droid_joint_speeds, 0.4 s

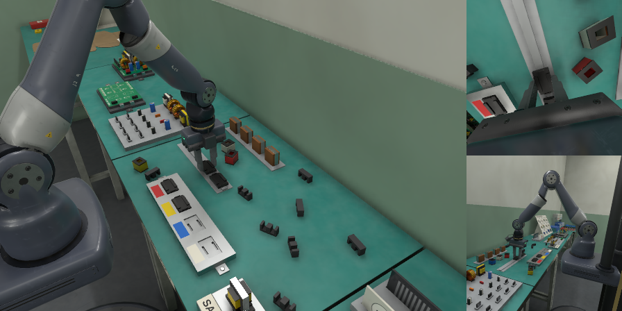R joints -16 47 94 0 38 -74, 478 120 26, 0 0 -100, 100 0 0, 31. Torso joints 508. Base. Camera 170 -627 618, 38 72 -58, 87 -49 -5

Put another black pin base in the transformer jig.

[0.18, -0.26, 0.17, 0.08, 0.14, -0.24, 1.00, 0.000, 0.000, 0.000, 0.000]
